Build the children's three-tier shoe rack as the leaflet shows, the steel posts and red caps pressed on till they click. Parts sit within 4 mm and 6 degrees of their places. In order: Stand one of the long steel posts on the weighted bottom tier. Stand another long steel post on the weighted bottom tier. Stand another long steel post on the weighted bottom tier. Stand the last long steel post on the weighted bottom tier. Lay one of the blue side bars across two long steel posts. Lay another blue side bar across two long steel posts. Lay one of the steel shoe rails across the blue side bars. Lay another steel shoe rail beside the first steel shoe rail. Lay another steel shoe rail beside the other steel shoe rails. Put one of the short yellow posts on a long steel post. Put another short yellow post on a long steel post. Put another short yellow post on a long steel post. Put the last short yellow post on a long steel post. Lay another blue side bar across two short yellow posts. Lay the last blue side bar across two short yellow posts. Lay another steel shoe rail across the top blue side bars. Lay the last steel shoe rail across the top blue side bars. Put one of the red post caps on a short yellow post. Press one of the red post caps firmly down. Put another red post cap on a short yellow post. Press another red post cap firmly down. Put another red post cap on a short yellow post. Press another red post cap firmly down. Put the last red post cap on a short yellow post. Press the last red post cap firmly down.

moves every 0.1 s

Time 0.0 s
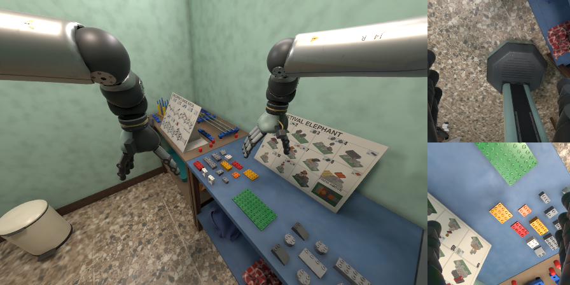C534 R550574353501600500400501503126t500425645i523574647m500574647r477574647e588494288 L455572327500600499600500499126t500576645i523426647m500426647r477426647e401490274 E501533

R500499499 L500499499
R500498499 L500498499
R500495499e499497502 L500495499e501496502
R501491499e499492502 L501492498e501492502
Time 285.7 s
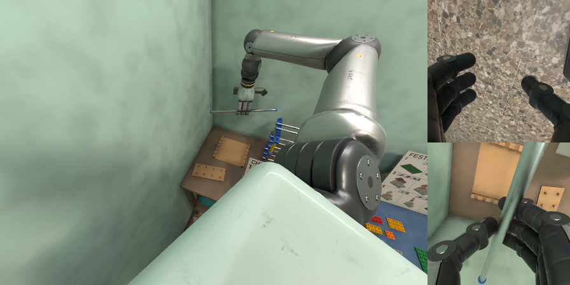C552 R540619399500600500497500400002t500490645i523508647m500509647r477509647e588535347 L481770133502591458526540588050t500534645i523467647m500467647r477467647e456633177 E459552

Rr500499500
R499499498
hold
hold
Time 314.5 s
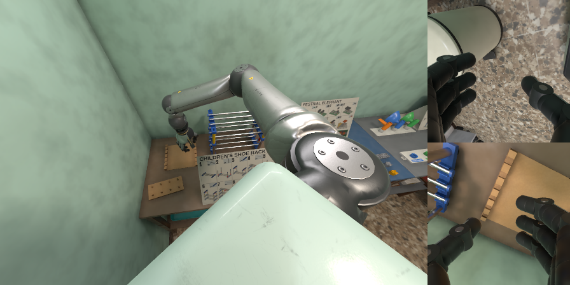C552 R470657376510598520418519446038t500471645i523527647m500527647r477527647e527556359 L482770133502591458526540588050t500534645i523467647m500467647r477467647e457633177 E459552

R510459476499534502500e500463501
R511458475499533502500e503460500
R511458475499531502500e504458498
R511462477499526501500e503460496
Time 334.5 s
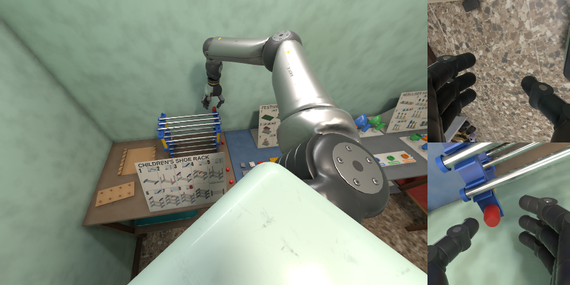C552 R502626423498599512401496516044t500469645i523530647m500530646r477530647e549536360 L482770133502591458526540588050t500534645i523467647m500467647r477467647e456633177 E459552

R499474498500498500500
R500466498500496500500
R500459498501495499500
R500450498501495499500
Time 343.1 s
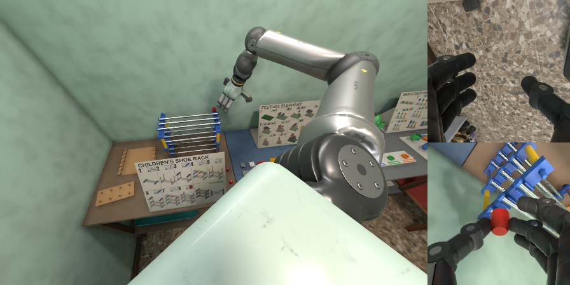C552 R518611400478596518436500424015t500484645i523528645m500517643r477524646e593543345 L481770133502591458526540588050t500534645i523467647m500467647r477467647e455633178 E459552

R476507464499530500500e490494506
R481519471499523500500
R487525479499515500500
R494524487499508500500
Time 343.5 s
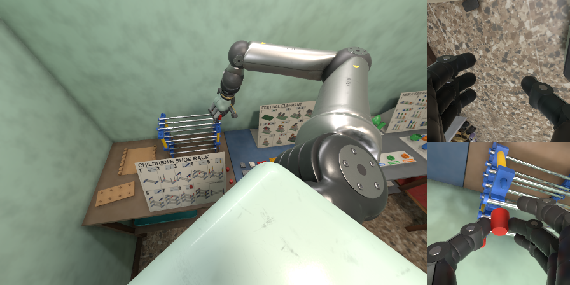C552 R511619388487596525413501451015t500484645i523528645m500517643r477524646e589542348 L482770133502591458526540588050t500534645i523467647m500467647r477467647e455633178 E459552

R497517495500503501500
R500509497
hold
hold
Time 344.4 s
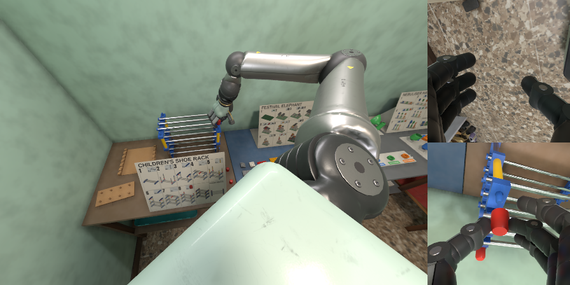C552 R510624387488596525412501453015t500484645i523528645m500517643r477524646e587543349 L481770133502591458526540588050t500534645i523467647m500467647r477467647e455633177 E459552

R499507496502500497500
R499507497502500498500
R500506497
R500506498501500499500
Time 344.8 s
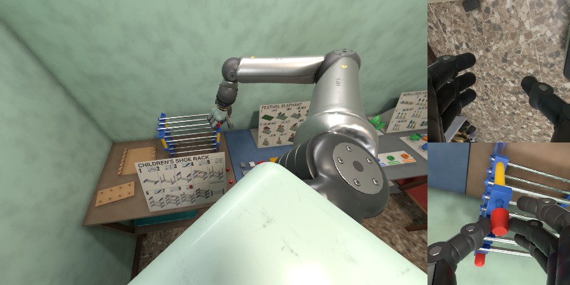C552 R510627386490596527412505453015t500484645i523528645m500517643r477524646e586543350 L482770133502591458526540588050t500534645i523467647m500467647r477467647e455633177 E459552

R500506499
R500507499
R500509498
R500509498
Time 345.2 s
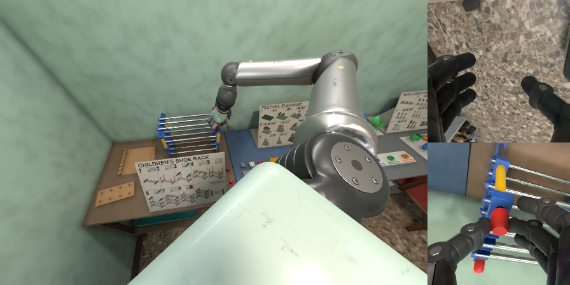C552 R510631386491596528412506453015t500484645i523528645m500517643r477524646e585544351 L482770133502591458526540588050t500534645i523467647m500467647r477467647e455633177 E459552

R500505498
hold
hold
hold
Rt500498500i500498501m500483493
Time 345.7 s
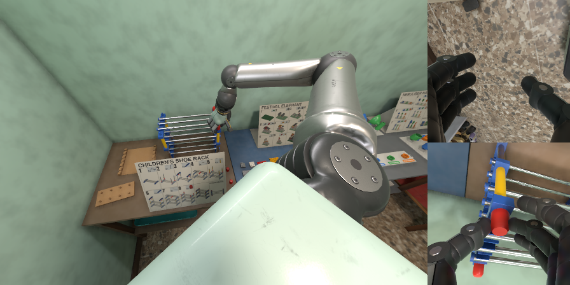C552 R510633386491596528412506453015t500484644i523528645m500517643r477524646e585544351 L482770133502591458526540588050t500534645i523467647m500467647r477467647e455633178 E459552

Rt500499500i500499500m500494498
Ri500501500m500501500
Rr500501500
Rt500502499i500503500m500503501r500502500
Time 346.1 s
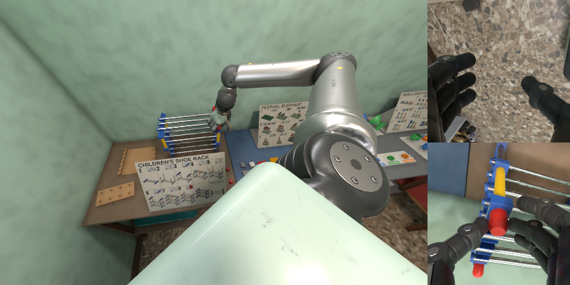C552 R510633386491596528412506453019t500481645i523528646m500517643r477524646e585544351 L482770133502591458526540588050t500534645i523467647m500467647r477467647e455633178 E459552

hold
Rt500498500i500504500m500503501r500504500
Rt500491500i500507500m500509501r500507500
Rt500485500i500508501m500513502r500507500
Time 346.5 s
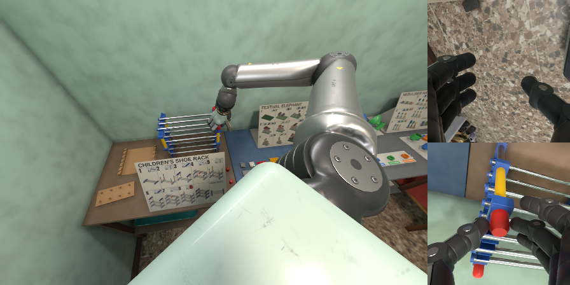C552 R510633386491596528412506453022t500480645i523531646m500520644r477527646e585544351 L482770133502591458526540588050t500534645i523467647m500467647r477467647e455633177 E459552

Rt500488500i500505501m500510502r500504500
Rt500493500m500505502r500501500
Rt500498500i500499500m500501501r500499500
Ri500498500m500499501r500498500
Ri500497500
Ri500497500r500498500
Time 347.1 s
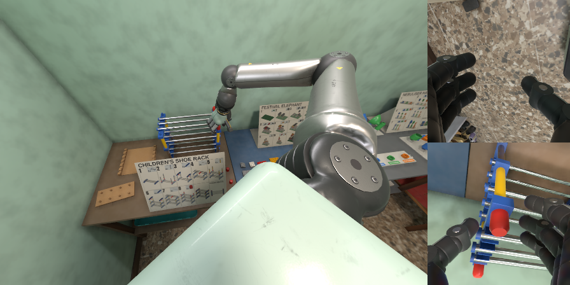C552 R510633386491596528412506453044t500468645i523535646m500530647r477531646e585544351 L482770133502591458526540588050t500534645i523467647m500467647r477467647e455633177 E459552

Ri500497500
R500500499i500497500
R500504498498500499500i500497500
R499510497495500498500i500497500
R499517498492500498500
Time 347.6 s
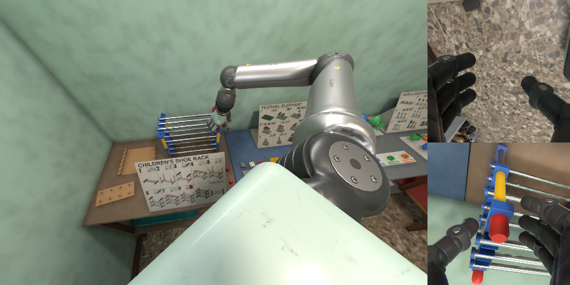C552 R510636386493597524412505453044t500468645i523531647m500530647r477530646e583545352 L481770133502591458526540588050t500534645i523467647m500467647r477467647e455633178 E459552

R499522499489500497500e483500508
R499525499488500496500e478501510
R498524500489500497500e478503509
R500523499490500497500 Le502500501
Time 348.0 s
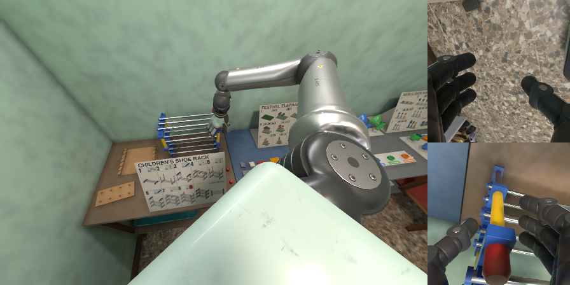C552 R510645385497599510412502452044t500468645i523530647m500530647r477530646e574546356 L482769133502591458526540588050t500534645i523467647m500467647r477467647e455633177 E459552

R500520499492500498500
R500514499496500499500
R501508499
R500505498
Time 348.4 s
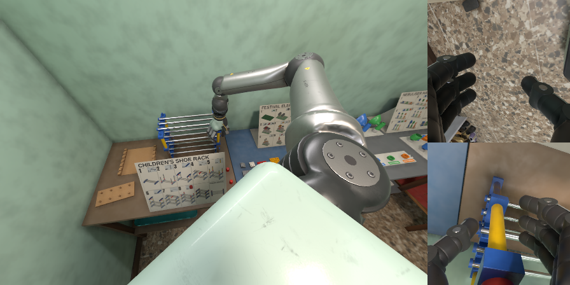C552 R510653385500600500412500452044t500468645i523530647m500530647r477530646e569548357 L482770133502591458526540588050t500534645i523467647m500467647r477467647e456633177 E459552

R500505498
R500506499
R500508499
R501511498
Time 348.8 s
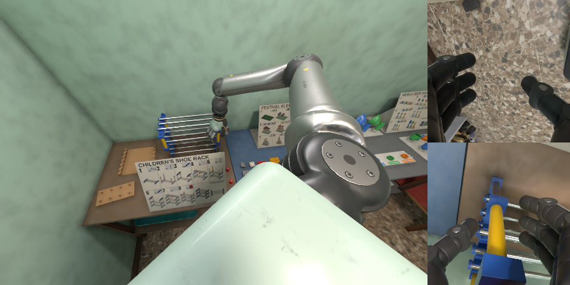C552 R509655386499600501412499452044t500468645i523530647m500530647r477530646e568548358 L482770133502591458526540588050t500534645i523467647m500467647r477467647e456633178 E459552

R502514498
R502514498
hold
hold
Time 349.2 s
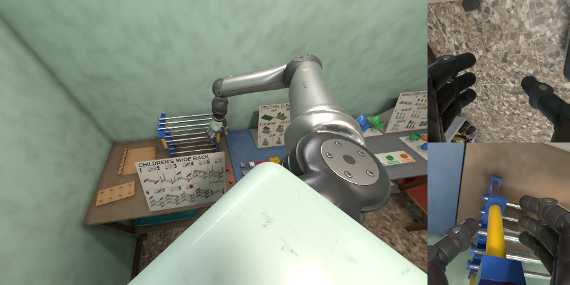C552 R509655387498600501412499453044t500468645i523530647m500530647r477530646e568549359 L482770134502591458526540588050t500534645i523467647m500467647r477467647e456633179 E459552

R503514499
R503512499
R503505498
R503496498
R502485499
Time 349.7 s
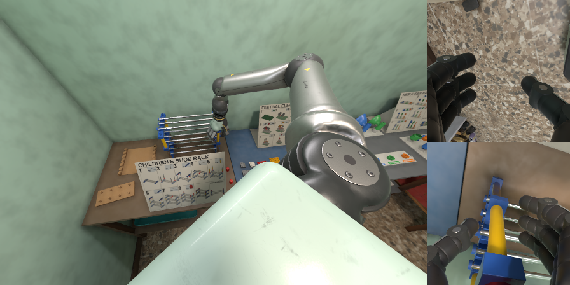C552 R510653385499600500412500452044t500468645i523530647m500530647r477530646e569548357 L482770133502591458526540588050t500534645i523467647m500467647r477467647e456633178 E459552

R500473499
R500466498
R500464497
R500457498e502483498
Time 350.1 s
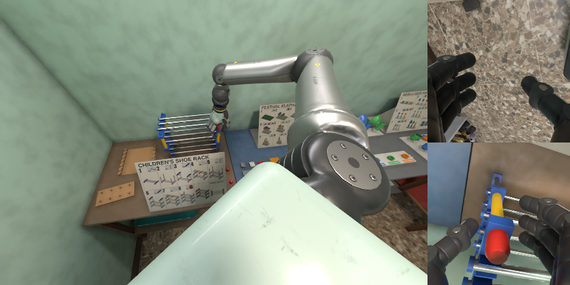C552 R510639385499600500412499452044t500468645i523530647m500530647r477530646e572544356 L482770133502591458526540588050t500534645i523467647m500467647r477467647e455633178 E459552

R502453498500497500500e505476496 Le500500500
R511464493502486501500e518484491
R521479487504475502500e534497485
R524494485505470504500
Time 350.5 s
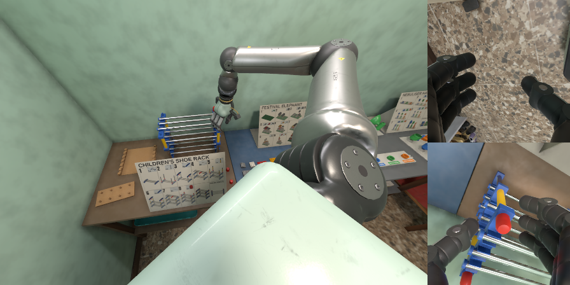C552 R516626382496600504428500431044t500468645i523530647m500530647r477530646e582538352 L482770133502591458526540588050t500534645i523467647m500467647r477467647e456633178 E459552

R522505487505468505500
R520514489504467505500
R518521490504467506500
R515533491503468506500
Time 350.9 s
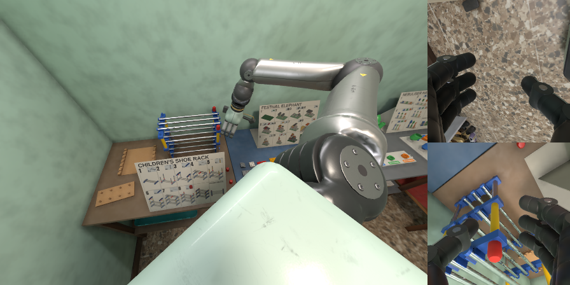C552 R524634378484599505469500405044t500468645i523530647m500530647r477530646e596546343 L481770133502591458526540588050t500534645i523467647m500467647r477467647e455633178 E459552

R512544492502469506500
R508552495501473505500
R505557497501478505500
R502560499501482504500
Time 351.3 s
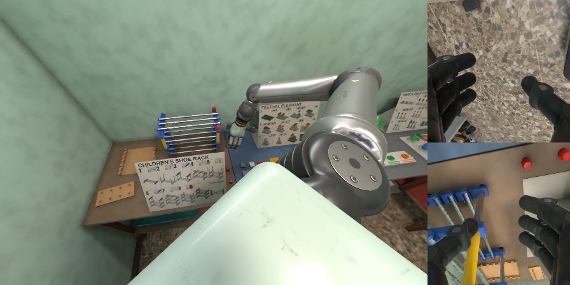C552 R527658376477597498507499400044t500468645i523530647m500530647r477530646e598550341 L481770133502591458526540588050t500534645i523467647m500467647r477467647e455633178 E459552

R500559500500485503500
R499551499500489503500
R499544499500492503500e481516511
R500535499500494502500e486518507
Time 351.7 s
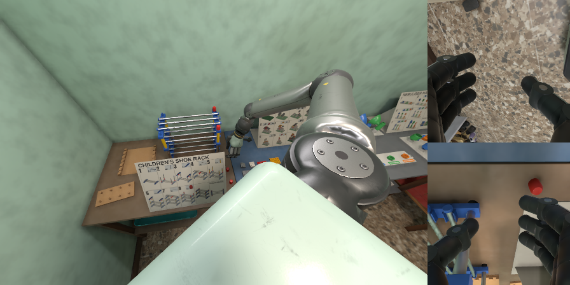C552 R527677376474596493522499403044t500468645i523530647m500530647r477530646e589555348 L482770133502591458526540588050t500534645i523467647m500467647r477467647e455633177 E459552

R500528498501496501500 Le501500500
R499518496501497501500
R500512493
R500507486
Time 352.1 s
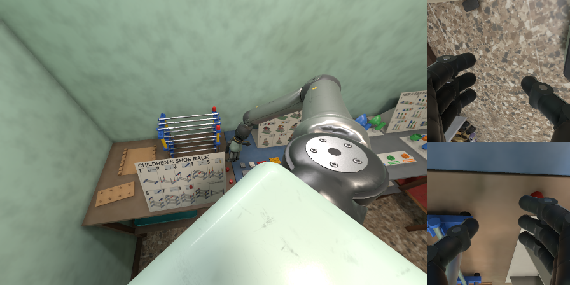C552 R527688374473596492527500404044t500468645i523530647m500530647r477530646e585560350 L482770133502591458526540588050t500534645i523467647m500467647r477467647e456633177 E459552

R500502478
R500500471
R501500468
R501500472
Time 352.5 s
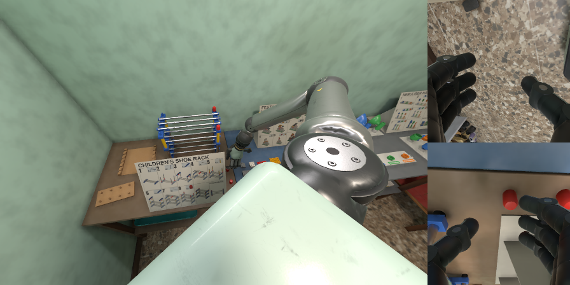C552 R527688362473596492527500404044t500468645i523530647m500530647r477530646e588560348 L481770133502591458526540588050t500534645i523467647m500467647r477467647e455633178 E459552

R500500480e507503495
R500500490e504503497
Re501502499
R499499499
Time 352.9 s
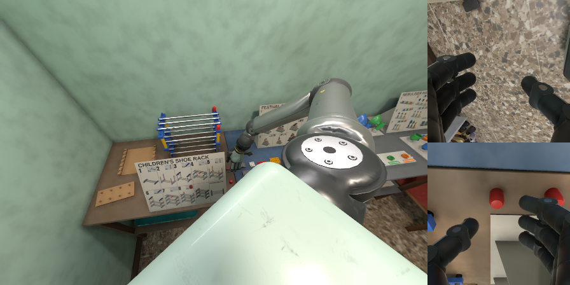C552 R527689358473596492527500404044t500468645i523530647m500530647r477530646e591560346 L481770133502591458526540588050t500534645i523467647m500467647r477467647e455633178 E459552

hold
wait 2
R499502499t500503500i500497500m500497500r500497500
R497507500t500506499
R497513500t500501500i500499500m500499500r500499500
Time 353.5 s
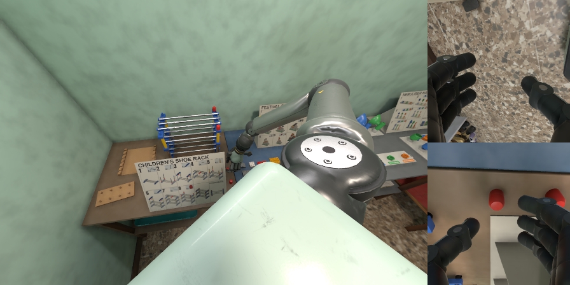C552 R527690359473596492527500404040t500470645i523528647m500528647r477528646e589561347 L481770133502591458526540588050t500534645i523467647m500467647r477467647e455633178 E459552

R498517500t500503500i500498500m500498500r500498500
R499517500t500500501i500499500m500499500r500499500
R500515499
R499511498t500499500
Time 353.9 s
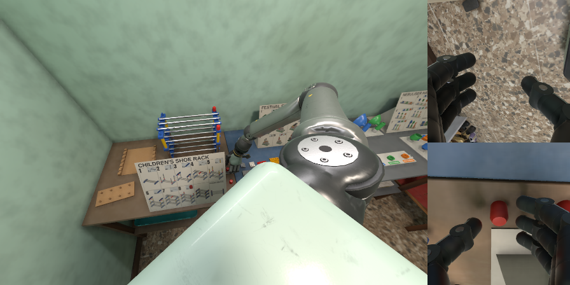C552 R526698359473596492527500404037t500472645i523527647m500526647r477527646e585565349 L482770133502591458526540588050t500534645i523467647m500467647r477467647e455633178 E459552

R500506499m500501500
R500502499
hold
hold
hold
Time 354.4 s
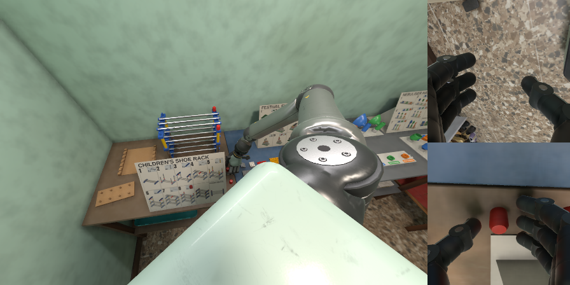C552 R526700359473596492527500404039t500471645i523527647m500527647r477527646e584567349 L481770133502591458526540588050t500534645i523467647m500467647r477467647e455633178 E459552

Rt500511500i500497500m500491502r500498500
Rm500482494
R499499499i500498500m500482494r500498500
Rm500482493
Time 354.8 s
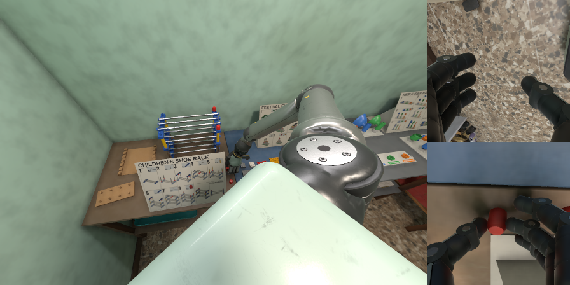C552 R526700359473596492527500404018t500479645i523525646m500514643r477525646e584567349 L481770133502591458526540588050t500534645i523467647m500467647r477467647e455633178 E459552

Rt500505499m500483492
Rt500509498m500483492
Rt500513497m500483492
Rt500518495m500484491
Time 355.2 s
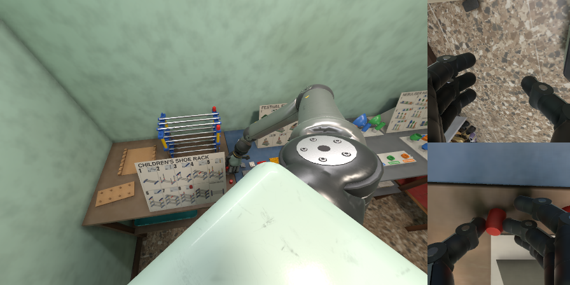C552 R526700359473596492527500404016t500478646i523525646m500511642r477525646e584567349 L481770133502591458526540588050t500534645i523467647m500467647r477467647e455633178 E459552

Rt500522493
Rt500524491
hold
hold
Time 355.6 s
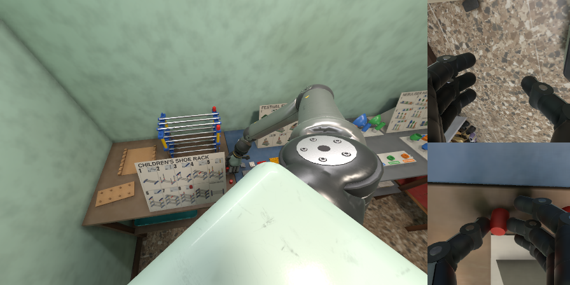C552 R526700359473596492527500404015t500482646i523525646m500515643r477525646e584567349 L482770133502591458526540588050t500534645i523467647m500467647r477467647e455633178 E459552

R500495500
R500492502
R499493509
R499496516
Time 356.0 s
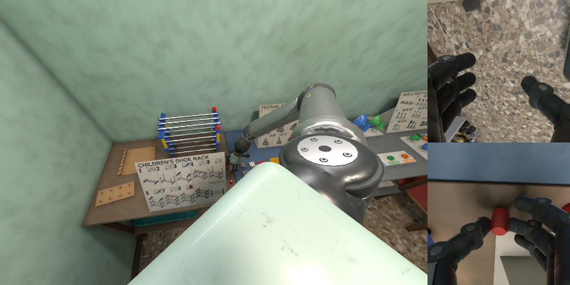C552 R526698362473596492527500404015t500483645i523525646m500516643r477525646e584566349 L481770133502591458526540588050t500534645i523467647m500467647r477467647e455633178 E459552

R499498523
R499498526
R499497525
R499496520
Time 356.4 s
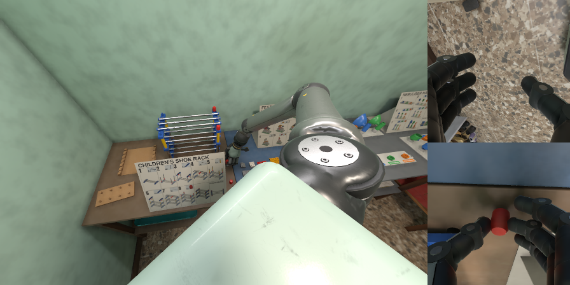C552 R526697372473596492527500404015t500483645i523525646m500516643r477525646e581566350 L482770133502591458526540588050t500534645i523467647m500467647r477467647e455633177 E459552

R499493514
R500489507
R500482502500501500500
R500476500500502500500
